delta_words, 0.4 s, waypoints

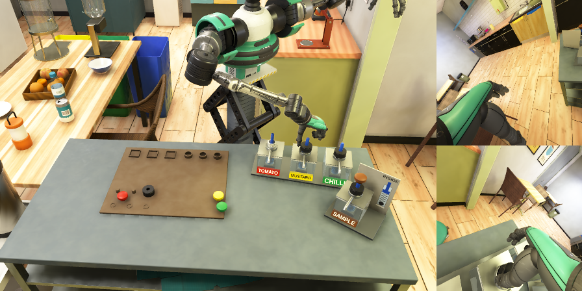R 335 850 1060, 3 100 1, 90 -3 43, 74, tips 15 1 124, 24 90 125, 6 90 125, -10 40 66, -22 39 60. L 676 520 1491, 0 100 0, -65 0 76, 96, tips 15 12 123, 21 -106 124, 4 -106 125, -13 -107 122, -28 -104 102. Base. Camera 985, -1 64 77, 100 1 0

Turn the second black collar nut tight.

R right 36 near 3 tipaway 0 close 4t500504500i500500500m500500500r500500500l500499500 L right 1 away 1 B500500500
